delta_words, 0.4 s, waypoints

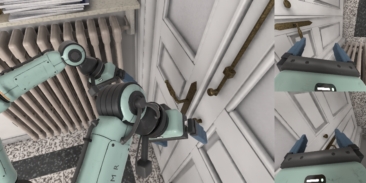R 112 407 163, 61 79 4, -78 60 14, 94. L -52 495 394, 61 79 4, -78 60 15, 94. Camera 1633, 0 79 61, 100 0 0

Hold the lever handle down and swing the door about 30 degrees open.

R right 24 up 33 near 17 tipnear 3 ccw 14 tipright 25 L right 111 down 25 away 19 tipnear 3 ccw 14 tipright 26
